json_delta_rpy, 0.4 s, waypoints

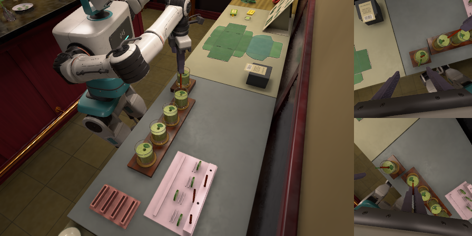R 406 -30 238, 0 0 -100, 50 -87 0, 6. L 354 186 223, 16 -6 -98, -35 -94 0, 92. Camera 563 -727 760, -16 62 -77, 97 22 -3

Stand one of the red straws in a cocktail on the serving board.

{"right": {"position": {"x": 0.0, "y": 0.5, "z": -38.0}, "rotation": {"roll": 0.1, "pitch": 0.1, "yaw": 0.1}}, "left": {"position": {"x": 0.1, "y": 0.1, "z": -0.2}}}
